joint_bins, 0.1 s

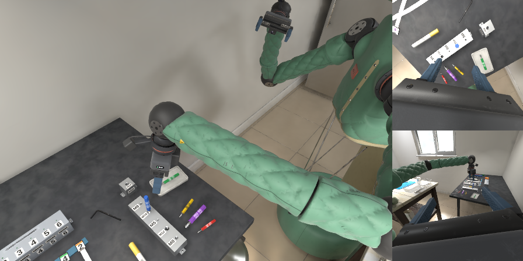R joints 39 25 -9 144 -95 69 -9, 512 -55 365, 23 97 -7, 95 -21 22, 110. L joints 101 66 -93 91 86 -89 -148, 834 564 188, 19 8 -98, 13 -99 -6, 72. Torso joints 592. Camera 661 1010 798, 11 -73 -68, -99 -14 -1

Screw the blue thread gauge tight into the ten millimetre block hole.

128 128 128 128 128 128 128 255 129 134 129 143 117 132 136 204 128
